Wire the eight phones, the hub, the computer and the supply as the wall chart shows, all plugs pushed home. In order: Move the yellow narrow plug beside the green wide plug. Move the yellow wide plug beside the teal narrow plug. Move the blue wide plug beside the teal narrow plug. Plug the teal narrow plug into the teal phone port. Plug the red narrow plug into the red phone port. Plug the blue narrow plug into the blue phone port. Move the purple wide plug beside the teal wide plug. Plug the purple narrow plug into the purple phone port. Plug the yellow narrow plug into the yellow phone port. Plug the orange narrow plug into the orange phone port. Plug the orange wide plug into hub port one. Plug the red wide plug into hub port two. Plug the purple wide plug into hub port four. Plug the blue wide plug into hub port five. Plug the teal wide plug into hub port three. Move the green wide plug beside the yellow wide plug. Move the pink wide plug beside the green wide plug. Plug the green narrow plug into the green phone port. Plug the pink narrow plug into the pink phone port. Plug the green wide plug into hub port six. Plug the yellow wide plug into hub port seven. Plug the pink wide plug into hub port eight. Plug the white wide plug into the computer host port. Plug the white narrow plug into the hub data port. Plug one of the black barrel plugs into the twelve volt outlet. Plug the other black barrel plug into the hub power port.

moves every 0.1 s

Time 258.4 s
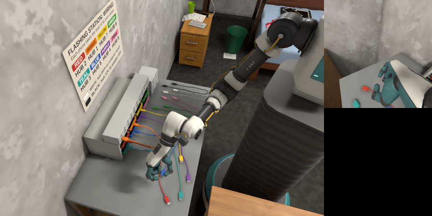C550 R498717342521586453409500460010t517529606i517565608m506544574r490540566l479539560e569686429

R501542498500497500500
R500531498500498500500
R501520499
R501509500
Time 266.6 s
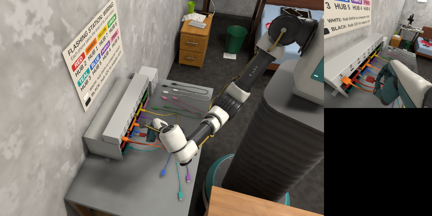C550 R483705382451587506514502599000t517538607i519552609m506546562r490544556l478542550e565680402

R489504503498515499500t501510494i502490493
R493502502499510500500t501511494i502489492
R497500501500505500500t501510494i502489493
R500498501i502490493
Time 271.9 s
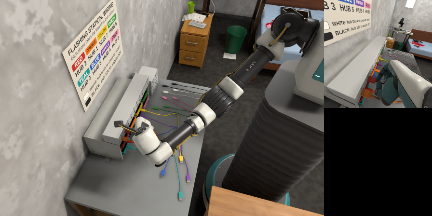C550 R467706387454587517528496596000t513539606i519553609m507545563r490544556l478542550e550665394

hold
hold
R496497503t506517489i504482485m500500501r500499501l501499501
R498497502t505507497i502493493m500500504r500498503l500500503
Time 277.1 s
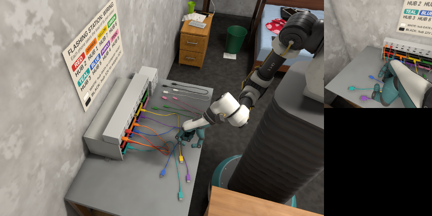C550 R524702367487585450403499525010t517529607i517565608m507543575r490540566l479539560e605692441

R512538493500483499500
R506547497500489500500
R502550498500494500500
R500546499500496500500
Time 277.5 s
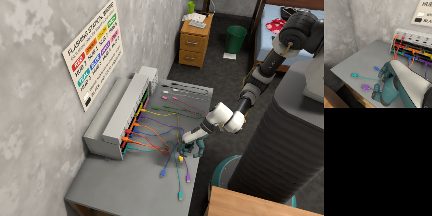C550 R527723365497586448400500505010t517529607i517565608m507543575r490540566l479539560e609691447

R500540499500497500500
R500529500
R500519500500499500500
R500509499
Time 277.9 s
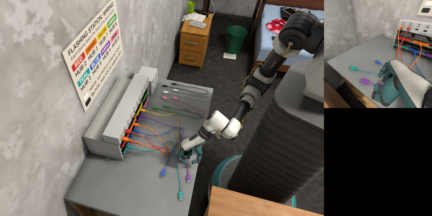C550 R527735365499586448400500502010t517529607i517565608m507543575r490540566l479539560e610691446

hold
hold
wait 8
R500499498
hold
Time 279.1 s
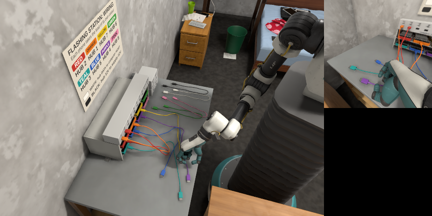C550 R527735365499585448400500502010t517529607i517565608m507543575r490540566l479539560e610691446

hold
hold
R500506493
R500512487
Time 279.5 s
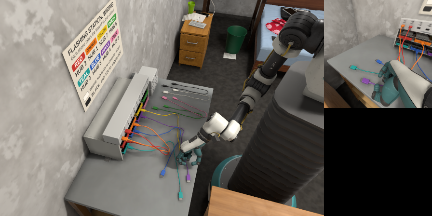C550 R527737364499586448400500503010t517529607i517565608m507543575r490540566l479539560e610692445

R500517483
R500518485501499500500
R500515490
R500511495
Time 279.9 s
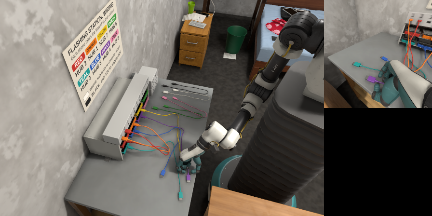C550 R527744358499586449400500502010t517529607i517565608m507543575r490540566l479539560e611693437

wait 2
R501501500t500499500
hold
Rt500504500i501495500
R501501501
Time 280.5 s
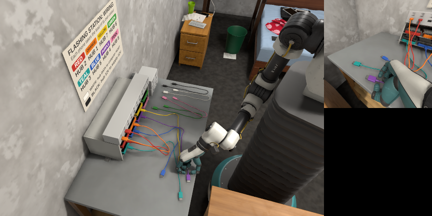C550 R527745358499586449400500502009t518530606i518564608m507543575r490540566l479539560e611693437

hold
Ri500495500
Rt499502500
Rt499502500i500495500
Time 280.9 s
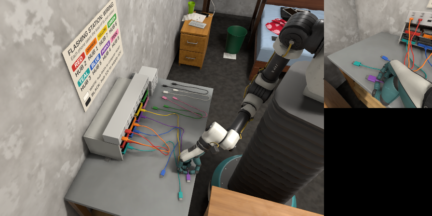C550 R527745358499586449400500502002t518534606i518558608m507543575r490540566l479539560e611693437

Rt499503500i500496500
Rt500503500i501496500
Rt500503500i501496500
Rt500503500i501496500
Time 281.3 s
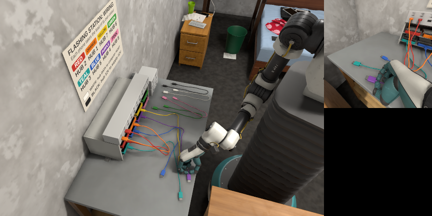C550 R527745359499586449400500502000t518537606i519553608m507543575r490540566l479539560e611693437

Rt500499500i499500500
Rt500504498i500495497m500500498r500501499l500500499
Rm500500497r500501498l500500498
hold
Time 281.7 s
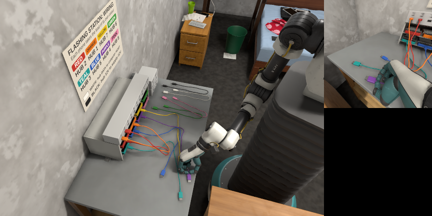C550 R527745359499586449400500502000t518537606i519552608m507543573r490541565l479539559e611693437

Rm500500498r500500498l500501498
R501501500t500505497i501495497m500500498
Rt500506497i501494497r500500498l500501498
hold
Rt500507496i501493496m500500499
hold
Rt501509496i502492495m500500498r499501499l500500499
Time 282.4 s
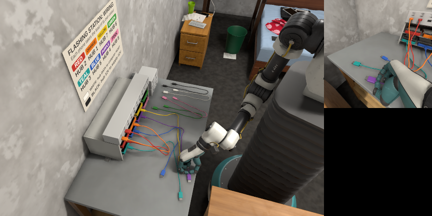C550 R526745359499586449400500502000t518537606i519552608m507543570r490541562l479540556e611693437

hold
Rt501510495i502491494r500501499
hold
R501500500t501511494i502489493m500501499r500500499l501500499
R501495500
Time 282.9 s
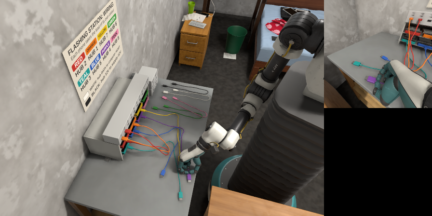C550 R527745359499586449400500502000t518537606i520552608m507544568r490542560l479540555e611693437

R501488501500501500500t501512493i502488492m500500499r500500499
R499478503500503500500t501513493m500500498r500501498l500501499
R497471506500506500500t500510495i501491494m500500497r500501497l500501498
R493468511500511500500
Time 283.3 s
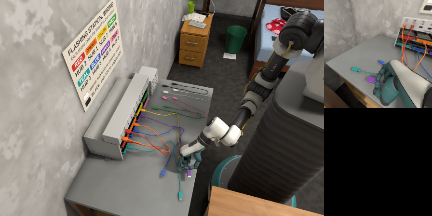C550 R526735361496586449400500508000t518537606i520552608m507544565r490542558l478541553e611693439

R490468517500515500500m500501498r500501498l500501498
R489470520500519500500t501511494i501489493
R489473521501521500500t502513493i501487492
R489476521501521500500t502514491i502486490m500500499
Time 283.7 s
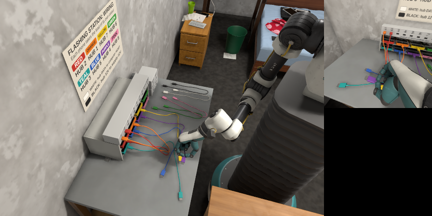C550 R520724370482586452406500535000t517538606i519552609m507545563r490543557l478542551e609692441

R488478521500521501500t503517490i504484488
R488480520500522501500t503518489i504483487
R489480520501522500500t503519488i504482486
R489480520501522500500
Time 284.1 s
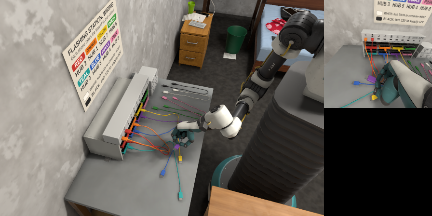C550 R515715379468586460422500562000t517538606i519552609m507545563r490543557l478542551e605692440

R489479520501522500500t504520487i505481485
R488474518500523500500i505481484
R488471516500523500500
R482479515501523499500
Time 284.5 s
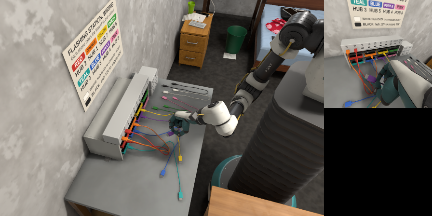C550 R509705388457585472446500584000t517538606i519552609m507545563r490543557l478542551e597692435

R476491514501523499500
R474496514501522499500t503519488i504482486r499500499
R475496514501522500500t503517490i504483488
R476495514501522500500t502514492i503486490l500500499
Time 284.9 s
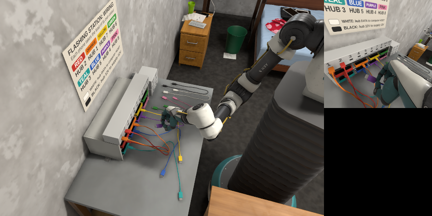C550 R498704395451586488476500597000t517538607i519552609m507545563r489543556l478542551e584688429

R478497513500522499500t502510495i502489493m500500499
R479501510500521498500
R480505507500521497500
R482505505500521496500
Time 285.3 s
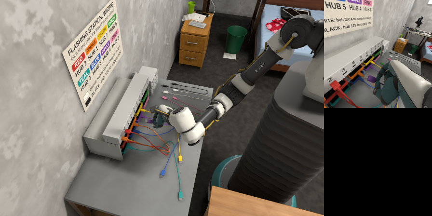C550 R489706400452588503507501600000t517538607i520552609m507545562r489543556l478542550e573683421

R485503505500519496500t502511493i502488491m500500501
R491501503500513497500t502510494i502489492
R495500502500508498500
R498499501
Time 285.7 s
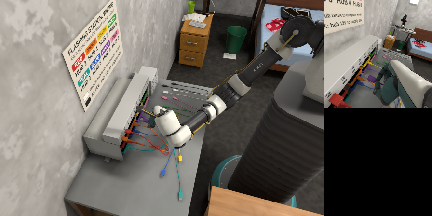C550 R485707401457590511524500597000t517538607i519552609m507545563r489543556l478542550e566678413

R500499501500502500500
R500499501
R500498500500501500500
R500498500
